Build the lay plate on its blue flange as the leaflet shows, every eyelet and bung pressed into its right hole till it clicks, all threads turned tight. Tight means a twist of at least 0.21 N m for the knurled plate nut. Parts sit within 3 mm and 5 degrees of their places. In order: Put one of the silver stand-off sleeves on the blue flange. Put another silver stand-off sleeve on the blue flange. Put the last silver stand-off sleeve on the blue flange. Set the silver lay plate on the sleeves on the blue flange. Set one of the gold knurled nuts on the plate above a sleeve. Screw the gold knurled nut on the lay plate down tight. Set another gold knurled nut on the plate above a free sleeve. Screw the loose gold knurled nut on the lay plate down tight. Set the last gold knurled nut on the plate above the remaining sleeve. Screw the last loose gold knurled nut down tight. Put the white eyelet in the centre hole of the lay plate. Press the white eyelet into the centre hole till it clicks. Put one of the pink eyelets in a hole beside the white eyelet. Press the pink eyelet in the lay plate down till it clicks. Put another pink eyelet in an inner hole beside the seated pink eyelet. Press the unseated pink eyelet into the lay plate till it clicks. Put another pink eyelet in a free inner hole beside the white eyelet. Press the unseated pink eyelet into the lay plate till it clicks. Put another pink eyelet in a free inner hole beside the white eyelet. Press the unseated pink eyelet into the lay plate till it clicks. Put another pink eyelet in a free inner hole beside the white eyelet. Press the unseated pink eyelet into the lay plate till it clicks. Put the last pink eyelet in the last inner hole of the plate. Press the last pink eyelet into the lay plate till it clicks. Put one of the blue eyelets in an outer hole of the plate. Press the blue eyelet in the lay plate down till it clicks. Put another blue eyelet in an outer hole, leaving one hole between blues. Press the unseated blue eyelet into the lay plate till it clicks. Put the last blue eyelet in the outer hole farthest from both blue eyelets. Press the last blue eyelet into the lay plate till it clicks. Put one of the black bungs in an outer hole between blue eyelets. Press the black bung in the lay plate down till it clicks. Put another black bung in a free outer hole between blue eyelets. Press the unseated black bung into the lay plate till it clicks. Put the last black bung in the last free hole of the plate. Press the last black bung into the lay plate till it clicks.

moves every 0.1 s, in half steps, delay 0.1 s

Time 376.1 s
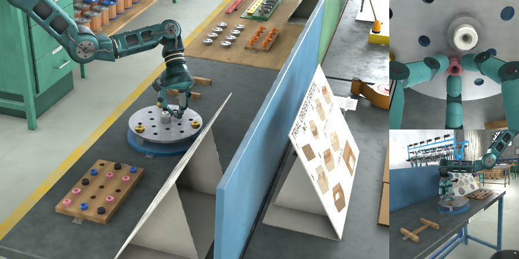C530 R491716651500600500462500593018t500484652i515509652m485509652e424657640

Rt500497500m498501500
R500498500t500496500i503502500m497502500
Ri502501500
R500498500i502501501
R500498500t500498500m498501500
R500496500i501501501
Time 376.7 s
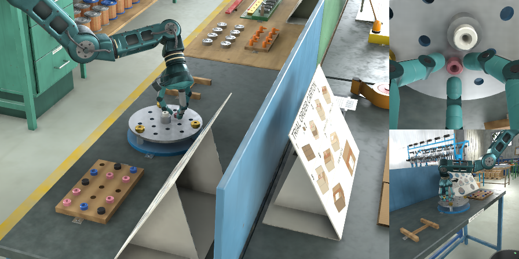C530 R491716651500600500462500593026t500479652i518510652m482511652e424657640

R500496500
R500496500
hold
hold
hold
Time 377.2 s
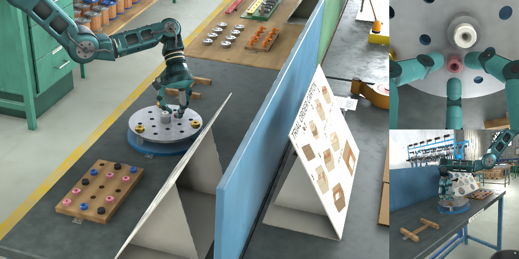C530 R491715651500600500463500593028t500477652i519511653m480511652e424657640

R500496500t500504500i496497500m504498500
R500490500
R500490500i495497500m504498500
R500494500t500504500i495497500m504498500
R500496500t500504500i495497500m504498500
Ri495497500m504498500
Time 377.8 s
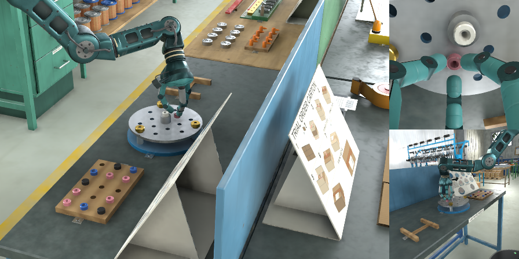C530 R491714651500600500462500593019t500482652i514508653m484509652e424657640

Rt500504501i495497500m504498500
R500502500t500504501i495497500m504498500
Rt500504500i495497499m504498500
R499504502t500506500i495497500m504497500
R500506500t500506500m504497500
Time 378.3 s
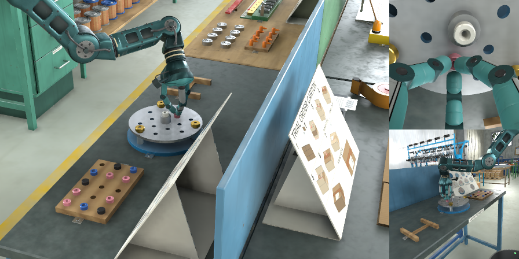C530 R491714651500600500462500593005t500488653i507504653m490506653e424657640

R500510500t500505500m505497500
R498514499t500502499i497498498m503499499
R494522498t500506497i493496496m506496496
R491530498
R491534498
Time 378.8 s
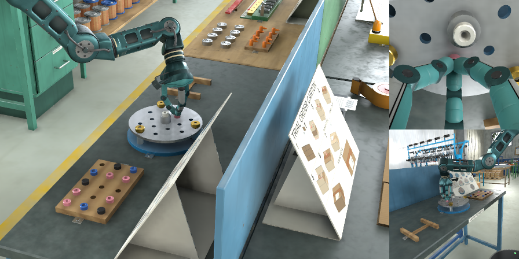C530 R491714651501600500462500593000t500491653i506503653m492505653e424657640

R493534496t500510495i488493494m511493494
R493534496t500515492i482490489m517490490
Rt500516491i481489488m518490489
hold
R494530498t500515492i482489489
R498516499t500509494i489494493m510494493
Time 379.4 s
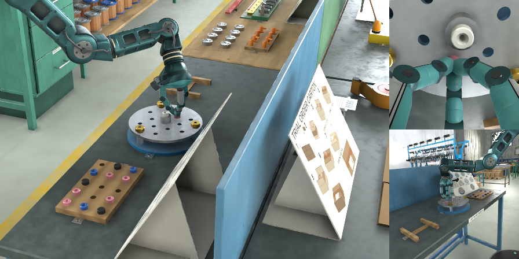C530 R491715652502600501463500593000t500491653i505503652m494504652e424658640

R503498500t500496497i503502498m497502498
R503476500t500487499i513508500m488507500
R501456496500498500500i514508501m488507501
R483448464500494500500
R468456430500490500500t500496501
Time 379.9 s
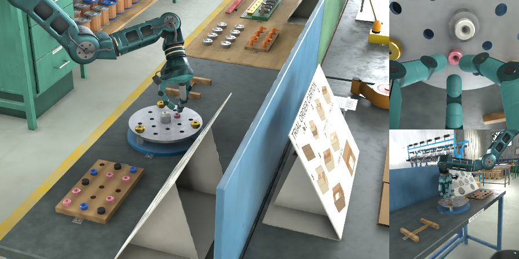C530 R491709651500600500462500592021t500480652i515509652m484509652e424657640

R458472405500486500500
R456488398499486502500
R456498395499486502500
R456500395499486502500
R453500396500486500500
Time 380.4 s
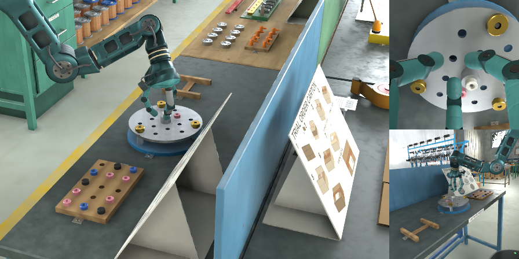C530 R480704626500600500451500587028t500478653i519511653m481511652e412667628

R453500396500486500500
R453500396498486499500
R456502395497486500500
R454508397499486502500
R456516398500486500500
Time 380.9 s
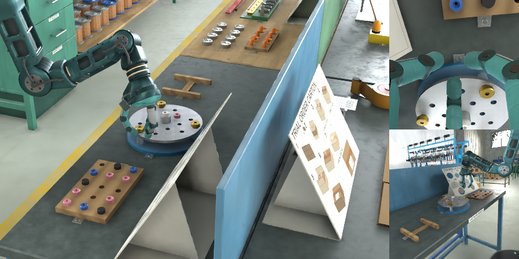C530 R469704599500600500440500580028t500478653i519511653m481511652e398672618

R458534405500486500500
R463552415498488499500
R475572441497492500500
R485582468
R494572489
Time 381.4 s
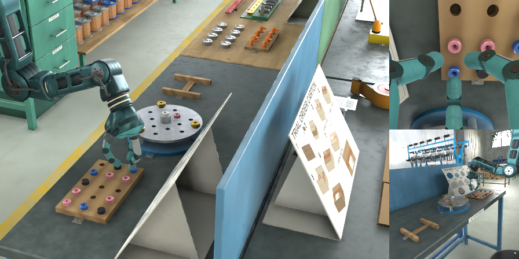C530 R460717579500600500433500574028t500478653i519511653m481511652e388674614

R498552499
R502528501
hold
hold
R500502500t500503500i497498500m502499500
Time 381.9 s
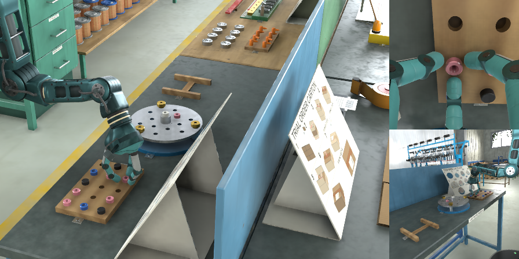C530 R459726578500600500433500574027t500478653i519511653m481511652e386674615

Rt500506500i495497500m504498500
hold
Rt500506500i495497500m504497500
Rt500506500i495497500m504497500
Rt500501500i499500500m502499500
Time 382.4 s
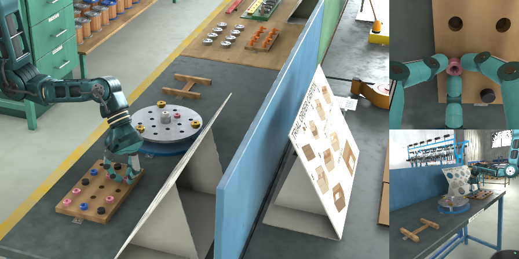C530 R459726578500600499433501574018t500484653i515509653m485509653e386674615

Rt500505497i493496496m506496496
Rt500510494i487493492m513493492
R500500500t500514492i483490489m517490489
R500482500t500513493i484491490m516491491
R502458501
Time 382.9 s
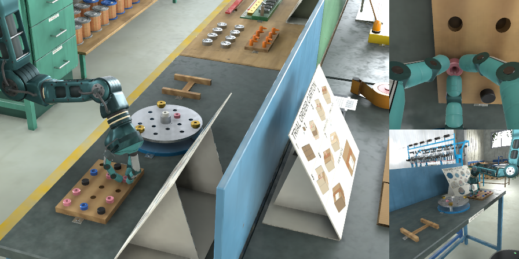C530 R459726578500600500433500574014t500485652i513508652m486508652e386674615

R503430508t500512494i484491491
R506412521500498500500
R513416546
R521434571502498501500
R525458590502498501500
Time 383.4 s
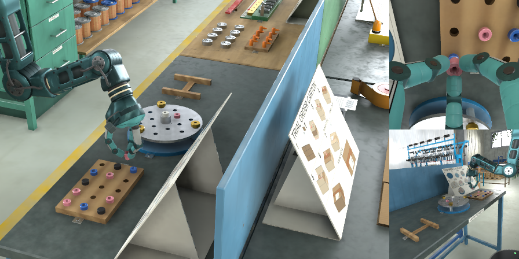C530 R461707584500600499432501573014t500485652i513508652m486508652e389674615

R528474599
R529488604502498501500
R530494603502496501500
R530498603
R530500603501498498500
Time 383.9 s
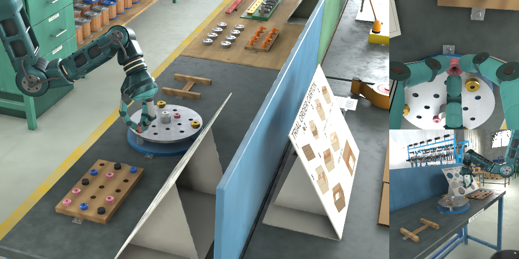C530 R468702610500600499430500572014t500485652i513508652m486508652e395673619

R529502604501498498500
R527502603
R530502603500498500500
R530504603502496501500
R528510601
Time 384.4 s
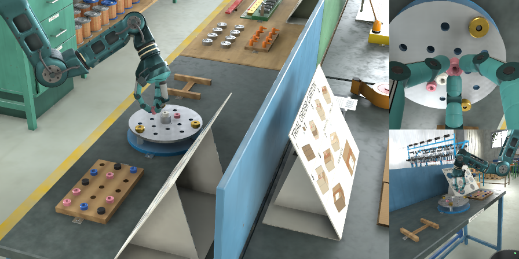C530 R476703637500600499429501571014t500485652i513508652m486508652e404670627

R525518593
R519526570
R513528543
R506520518
hold
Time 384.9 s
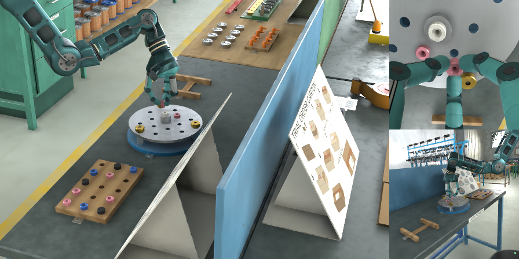C530 R481708655500600500428500570014t500485652i513508652m486508652e411665637

hold
hold
R498512499
R498526499
R498532499
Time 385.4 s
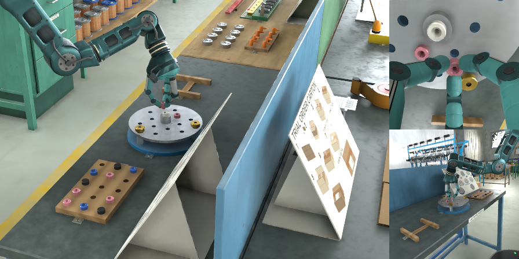C530 R481710655500600500428500570014t500485652i513508652m486508652e411665637

R500526500
R500522500
R500518500
R500512500
hold
